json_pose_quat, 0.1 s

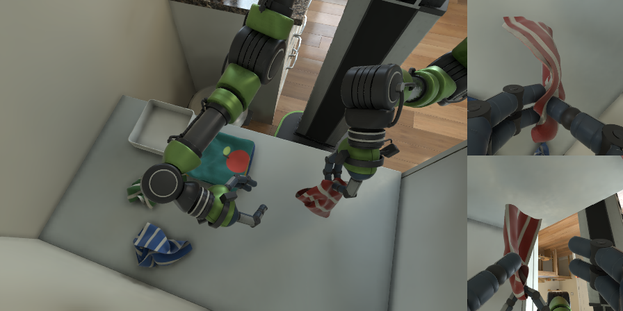R 583 -143 238, -56 48 -68, -61 -79 -5, 44, tips 0 -31 145, 12 30 147, -12 30 146. L 482 13 265, 22 0 -98, 82 55 18, 0, tips 0 8 142, 12 -8 144, -12 -9 144. Base. Camera 709 -109 831, -32 -20 -93, -43 90 -5
{"right": {"position": [0.583, -0.143, 0.238], "rotation": [0.153, -0.869, 0.287, 0.372], "gripper": 0.044, "thumb": [0.000, -0.031, 0.145], "index": [0.012, 0.030, 0.147], "middle": [-0.012, 0.030, 0.146]}, "left": {"position": [0.482, 0.013, 0.265], "rotation": [0.098, 0.473, 0.874, 0.051], "gripper": 0.000, "thumb": [0.000, 0.008, 0.142], "index": [0.012, -0.008, 0.144], "middle": [-0.012, -0.009, 0.144]}, "base": [0.000, 0.000, 0.000]}

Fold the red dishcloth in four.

{"right": {"position": [0.586, -0.134, 0.242], "rotation": [0.156, -0.868, 0.286, 0.375], "index": [0.012, 0.030, 0.146]}, "left": {"position": [0.485, 0.017, 0.284], "rotation": [0.110, 0.485, 0.866, 0.057], "thumb": [0.000, -0.013, 0.130], "index": [0.012, 0.009, 0.136], "middle": [-0.012, 0.009, 0.136]}}
